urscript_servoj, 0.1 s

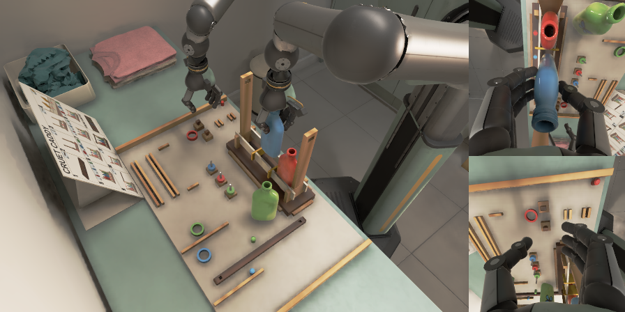R joints 96 9 -123 67 -61 17 -60, 629 -96 153, 1 1 -100, -86 -50 -1, 49, tips 0 -34 145, 23 32 147, 0 33 146, -23 33 146. L joints 114 24 -119 121 -63 10 36, 426 97 249, -1 0 -100, 85 52 -1, 32, tips 0 25 144, 23 -23 146, 0 -25 147, -23 -24 146. Torso joints 844. Base. Camera 569 718 949, -3 -60 -80, -100 7 -1
servoj([1.6762, 0.1658, -2.1502, 1.1646, -1.0690, 0.3054, -1.0486]) # right
rq_move(156) # right
set_thumb([0.000, -0.034, 0.145]) # right
set_index([0.023, 0.032, 0.147]) # right
set_middle([0.000, 0.033, 0.146]) # right
set_ring([-0.023, 0.033, 0.146]) # right
servoj([1.9979, 0.4153, -2.0753, 2.1196, -1.0976, 0.1764, 0.6211]) # left
rq_move(190) # left
set_thumb([0.000, 0.025, 0.144]) # left
set_index([0.023, -0.023, 0.146]) # left
set_middle([0.000, -0.025, 0.147]) # left
set_ring([-0.023, -0.024, 0.146]) # left
set_torso([0.844])
set_base([0.000, 0.000, 0.0000])

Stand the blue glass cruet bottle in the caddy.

servoj([1.6769, 0.1673, -2.1494, 1.1679, -1.0690, 0.3036, -1.0471]) # right
rq_move(155) # right
set_thumb([0.000, -0.034, 0.144]) # right
set_middle([0.000, 0.034, 0.146]) # right
servoj([1.9531, 0.4117, -2.0969, 2.1082, -1.0741, 0.1280, 0.5836]) # left
rq_move(220) # left
set_thumb([0.000, -0.003, 0.133]) # left
set_index([0.023, -0.009, 0.142]) # left
set_middle([0.000, -0.010, 0.142]) # left
set_ring([-0.023, -0.008, 0.141]) # left
set_base([0.000, 0.000, 0.0001])
